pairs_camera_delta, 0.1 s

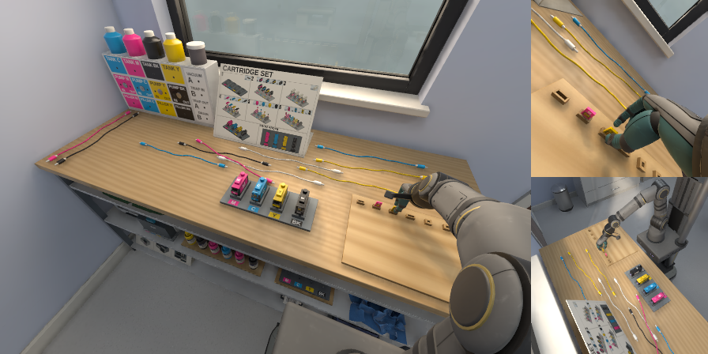R 396 88 627, 0 70 72, 46 -64 62, 8, tips 13 25 105, 13 54 106, 6 36 63. Base. Camera 553, 0 -70 -72

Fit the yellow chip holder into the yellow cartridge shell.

position x=+0 y=+0 z=+0 grip=-8 thumb thumb_x=+0 thumb_y=+6 thumb_z=+0 index index_x=+0 index_y=-6 index_z=+0 middle middle_x=+0 middle_y=+0 middle_z=+0
